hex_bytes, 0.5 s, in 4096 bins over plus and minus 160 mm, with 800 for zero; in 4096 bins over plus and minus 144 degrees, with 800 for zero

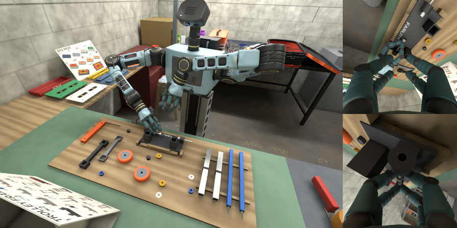R -63 585 661, 61 59 -53, 26 48 84, 2, tips 19 -8 131, 19 10 132, -19 5 130, -19 -6 130. L -11 439 673, -38 92 -8, 20 0 -98, 23, tips 19 20 131, 19 -20 131, -19 -20 131, -19 20 131. Base. Camera 652, 1 58 81, 100 -3 0

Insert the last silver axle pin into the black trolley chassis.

86A804788800800800FFF800800800800800800800800800800800800800800800800800800CAA800800800800800800800800800800800800800800800
